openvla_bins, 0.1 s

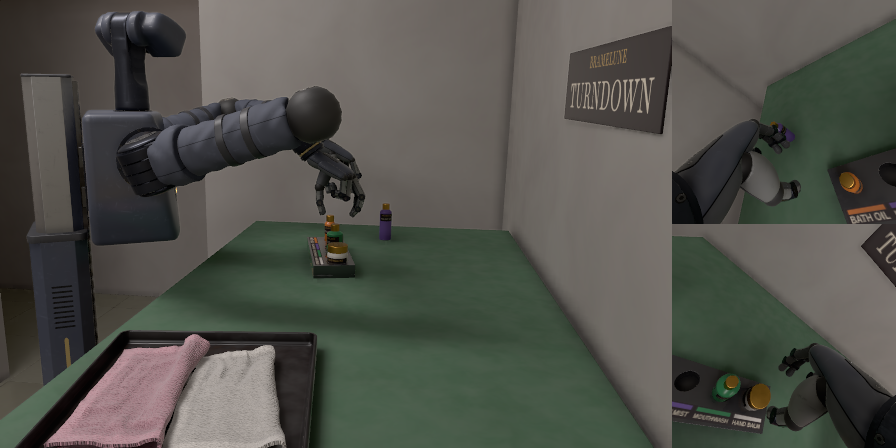R 4 -32 1346, -1 98 21, 99 4 -13, 54, tips 15 12 125, 24 81 126, 7 81 126, -10 41 63, -22 40 57. L 12 -96 1604, -1 98 21, -96 5 -29, 49, tips 15 -15 124, 24 -79 126, 6 -78 125, -10 -40 66, -21 -39 60. Base. Camera 404, 1 -98 -21

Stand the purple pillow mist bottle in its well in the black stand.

128 126 128 128 128 128 144 128 128 128 128 128 128 128 128 128 128 128 128 128 128 128 142 129 136 128 126 128 131 128 128 128 128 128 128 128 128 128 128 128 128 128 128 128 128 128 128
